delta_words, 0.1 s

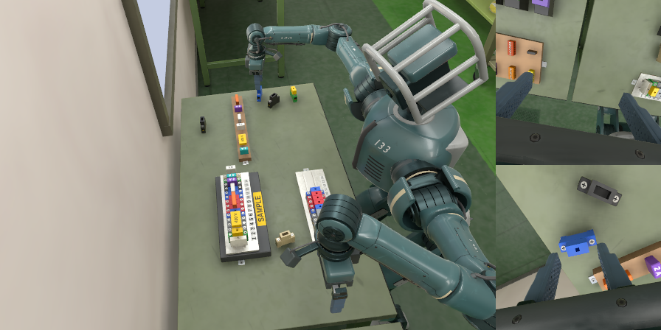R -22 952 1333, 1 100 0, -15 0 -99, 47. L 109 749 382, 0 100 1, -8 -1 100, 110. Base. Camera 1028, -5 73 68, 100 7 0

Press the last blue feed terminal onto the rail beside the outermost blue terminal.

R left 2 down 9 away 1 ccw 1 L right 0 B500500500
